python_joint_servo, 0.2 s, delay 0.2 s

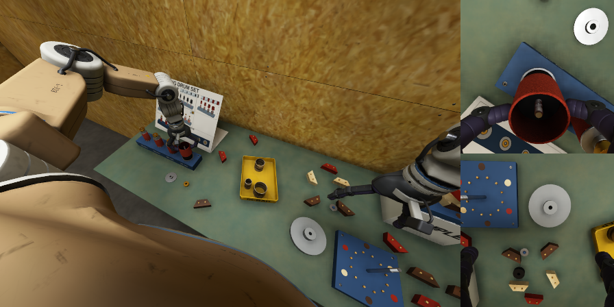R joints 107 28 -98 112 -84 14 83, 356 -201 262, 0 0 -100, 0 100 0, 126, tips 0 -74 146, 0 74 147. L joints 94 51 -125 81 -59 7 70, 397 444 96, 0 0 -100, -62 79 0, 48, tips 0 34 135, 0 -30 131. Torso joints 640. Base. Head 28 51. Camera 83 36 653, 55 29 -78, 47 -88 0
right.servo_j([1.870, 0.489, -1.712, 1.951, -1.472, 0.241, 1.457])
right.gripper.move(0.126)
right.move_thumb(0.000, -0.074, 0.146)
right.move_index(0.000, 0.074, 0.147)
left.servo_j([1.642, 0.885, -2.178, 1.420, -1.025, 0.123, 1.223])
left.gripper.move(0.048)
left.move_thumb(0.000, 0.034, 0.135)
left.move_index(0.000, -0.030, 0.131)
torso.move(0.640)
base.move(0.000, 0.000, 0.000)
head.move(0.488, 0.898)

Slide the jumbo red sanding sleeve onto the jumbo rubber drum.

left.servo_j([1.557, 0.857, -2.175, 1.361, -0.959, 0.110, 1.210])
left.gripper.move(0.033)
left.move_thumb(0.000, 0.028, 0.133)
left.move_index(0.000, -0.022, 0.129)
